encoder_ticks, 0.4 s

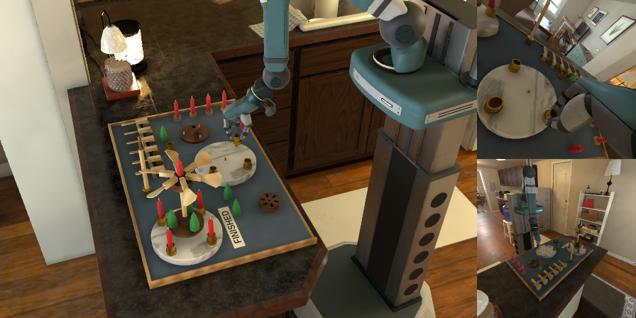R joints 31 50 131 -38 0, 432 -206 991, 0 1 -100, 85 -52 -1, 6, tips 15 31 124, 16 60 125, 7 45 63. Torso joints 885. Base. Camera 955 994 2008, -31 -70 -65, -91 41 -1
2402,2622,3542,1611,2052,6,15,31,124,16,60,125,7,45,63,885,0,0,2048

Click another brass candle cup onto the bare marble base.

2404,2630,3539,1603,2047,0,17,46,119,19,44,119,6,45,63,885,0,0,2048
